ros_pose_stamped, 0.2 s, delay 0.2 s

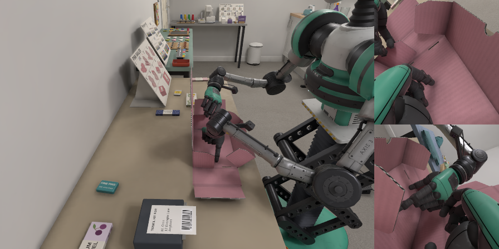R 466 -75 83, 43 41 -80, -20 91 36, 27, tips 19 18 106, 16 77 108, 6 43 74, -10 41 66, -21 39 60. L 435 36 14, 1 -1 -100, 0 100 -1, 66, tips 14 9 124, 14 -101 125, 6 -44 74, -10 -40 66, -21 -39 59. Base. Camera 530 701 560, 2 -84 -55, -100 -2 0
right_pose: {position: {x: 0.4664, y: -0.0747, z: 0.0832}, orientation: {x: -0.053, y: 0.948, z: 0.201, w: 0.240}}
right_gripper: {position: 0.0274}
right_thumb: {thumb_x: 0.0192, thumb_y: 0.0178, thumb_z: 0.1062}
right_index: {index_x: 0.0164, index_y: 0.0771, index_z: 0.1079}
right_middle: {middle_x: 0.0060, middle_y: 0.0433, middle_z: 0.0744}
right_ring: {ring_x: -0.0102, ring_y: 0.0405, ring_z: 0.0663}
right_little: {little_x: -0.0214, little_y: 0.0390, little_z: 0.0595}
left_pose: {position: {x: 0.4352, y: 0.0363, z: 0.0140}, orientation: {x: -0.002, y: 1.000, z: -0.003, w: 0.006}}
left_gripper: {position: 0.0661}
left_thumb: {thumb_x: 0.0141, thumb_y: 0.0089, thumb_z: 0.1237}
left_index: {index_x: 0.0143, index_y: -0.1009, index_z: 0.1250}
left_middle: {middle_x: 0.0061, middle_y: -0.0435, middle_z: 0.0741}
left_ring: {ring_x: -0.0099, ring_y: -0.0398, ring_z: 0.0657}
left_little: {little_x: -0.0210, little_y: -0.0393, little_z: 0.0594}
base: {forward: 0.0000, left: 0.0000, turn_left: 0.000}

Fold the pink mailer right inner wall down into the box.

right_pose: {position: {x: 0.4705, y: -0.0734, z: 0.0737}, orientation: {x: -0.052, y: 0.948, z: 0.211, w: 0.233}}
right_gripper: {position: 0.0286}
right_thumb: {thumb_x: 0.0200, thumb_y: 0.0156, thumb_z: 0.1063}
right_index: {index_x: 0.0161, index_y: 0.0770, index_z: 0.1081}
right_middle: {middle_x: 0.0057, middle_y: 0.0432, middle_z: 0.0739}
right_ring: {ring_x: -0.0102, ring_y: 0.0408, ring_z: 0.0655}
right_little: {little_x: -0.0211, little_y: 0.0389, little_z: 0.0596}
left_pose: {position: {x: 0.4350, y: 0.0386, z: 0.0007}, orientation: {x: -0.001, y: 1.000, z: 0.001, w: -0.001}}
left_gripper: {position: 0.0512}
left_thumb: {thumb_x: 0.0155, thumb_y: -0.0031, thumb_z: 0.1262}
left_index: {index_x: 0.0159, index_y: -0.0903, index_z: 0.1276}
left_middle: {middle_x: 0.0061, middle_y: -0.0434, middle_z: 0.0738}
left_ring: {ring_x: -0.0097, ring_y: -0.0398, ring_z: 0.0650}
left_little: {little_x: -0.0216, little_y: -0.0394, little_z: 0.0589}
base: {forward: 0.0002, left: 0.0000, turn_left: 0.000}
